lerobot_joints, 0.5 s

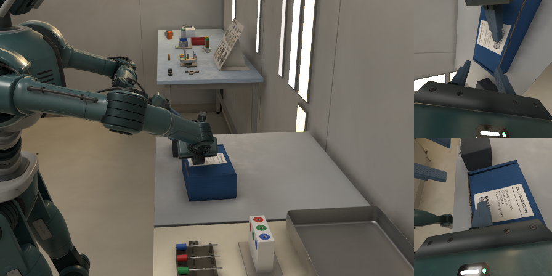R joints 85 22 -116 74 -27 35 98, 518 33 944, -2 77 -64, 100 3 1, 0. L joints 65 35 -86 126 17 -94 -2, 469 96 1014, 77 3 -64, -64 -1 -77, 55. Torso joints 471. Base. Camera 411 -1268 1521, 10 92 -37, 99 -11 0
{"right_j1.pos": 85.4, "right_j2.pos": 21.5, "right_j3.pos": -115.6, "right_j4.pos": 73.7, "right_j5.pos": -27.2, "right_j6.pos": 34.5, "right_j7.pos": 97.7, "right_grip.pos": 0, "left_j1.pos": 65.1, "left_j2.pos": 35.1, "left_j3.pos": -85.8, "left_j4.pos": 126.5, "left_j5.pos": 17.3, "left_j6.pos": -93.7, "left_j7.pos": -2.2, "left_grip.pos": 50, "t1.pos": 471.2, "forward.pos": 0.0, "left.pos": 0.0, "turn_left.pos": 0.0}

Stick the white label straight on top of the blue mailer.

{"right_j1.pos": 92.3, "right_j2.pos": 31.7, "right_j3.pos": -116.8, "right_j4.pos": 82.2, "right_j5.pos": -27.5, "right_j6.pos": 38.5, "right_j7.pos": 98.8, "right_grip.pos": 46, "left_j1.pos": 69.4, "left_j2.pos": 38.8, "left_j3.pos": -82.7, "left_j4.pos": 130.3, "left_j5.pos": 23.6, "left_j6.pos": -94.9, "left_j7.pos": -4.0, "left_grip.pos": 50, "t1.pos": 470.2, "forward.pos": 0.2, "left.pos": 0.0, "turn_left.pos": 0.0}
